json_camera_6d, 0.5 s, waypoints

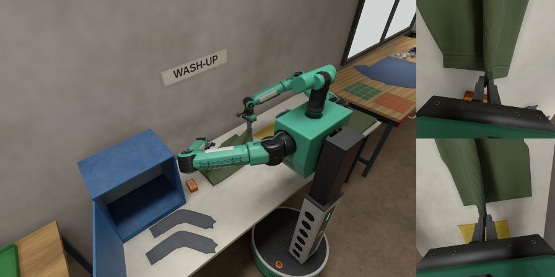R 310 -85 1798, 12 79 60, -58 -43 69, 4. L -6 200 1637, 16 82 55, 56 38 -73, 8. Base. Camera 1326, -8 -75 -65
{"right": {"position": [0.310, -0.085, 1.798], "rotation": [-0.804, 0.434, -0.407, -0.582, -0.433, 0.688], "gripper": 0.004}, "left": {"position": [-0.006, 0.200, 1.637], "rotation": [0.809, -0.431, 0.399, 0.565, 0.384, -0.731], "gripper": 0.008}, "base": [0.000, 0.000, 0.000]}

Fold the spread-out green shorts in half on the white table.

{"right": {"position": [0.284, -0.074, 1.862], "rotation": [-0.804, 0.433, -0.408, -0.578, -0.406, 0.708], "gripper": 0.002}, "left": {"position": [-0.021, 0.204, 1.670], "rotation": [0.811, -0.427, 0.400, 0.552, 0.327, -0.767], "gripper": 0.005}, "base": [0.000, 0.000, 0.000]}
